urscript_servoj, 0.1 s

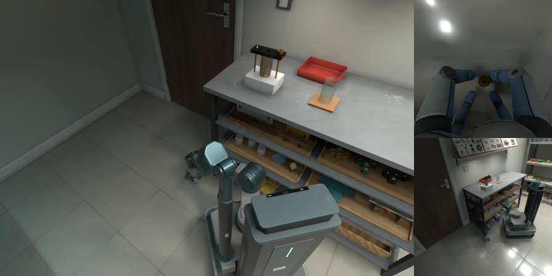R joints 16 -51 103 28 0 49 34, 616 238 32, 0 0 -100, 100 2 0, 50, tips 0 -35 158, 34 0 158, 0 34 158, -34 0 157. Torso joints 38. Base. Camera -417 257 1564, 68 -9 -73, -18 -98 -5
servoj([0.2711, -0.8937, 1.7990, 0.4923, 0.0071, 0.8490, 0.5943])
rq_move(176)
set_thumb([0.000, -0.035, 0.158])
set_index([0.034, 0.000, 0.158])
set_middle([0.000, 0.034, 0.158])
set_ring([-0.034, 0.000, 0.157])
set_torso([0.038])
set_base([0.000, 0.000, 0.0000])

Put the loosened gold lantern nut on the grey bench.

servoj([0.2596, -0.8827, 1.8075, 0.4886, 0.0072, 0.8448, 0.5952])
rq_move(180)
set_thumb([0.000, -0.033, 0.157])
set_index([0.031, 0.000, 0.158])
set_middle([0.000, 0.031, 0.158])
set_ring([-0.032, 0.000, 0.157])
